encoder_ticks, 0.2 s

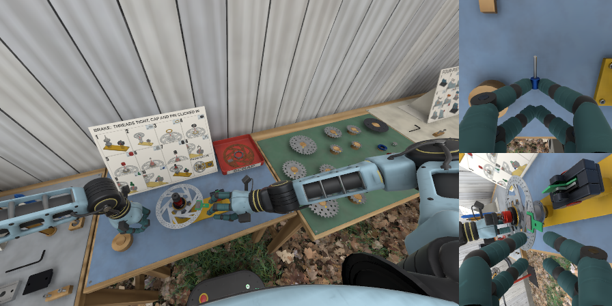R joints 78 60 -120 132 -162 11 42, 339 -14 895, 23 82 -53, -16 -50 -85, 18, tips 18 -17 131, 19 17 131, -19 17 131, -19 -17 131. L joints 92 63 -124 120 -106 62 -22, 372 250 814, 0 0 -100, 11 -99 0, 5, tips 19 10 131, 19 -11 131, -19 -5 130, -19 5 130. Torso joints 706. Base. Camera 129 -17 1403, 64 -14 -76, -21 -98 0
2937,2727,686,3555,210,2168,2525,18,18,-17,131,19,17,131,-19,17,131,-19,-17,131,3099,2760,637,3412,836,2754,1794,5,19,10,131,19,-11,131,-19,-5,130,-19,5,130,706,0,0,2048

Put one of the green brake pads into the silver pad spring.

2923,2733,691,3545,202,2146,2510,18,18,-17,131,19,17,131,-19,17,131,-19,-16,131,3099,2759,637,3412,836,2754,1795,0,19,-5,124,17,15,116,-19,14,119,-19,-13,119,706,0,0,2048
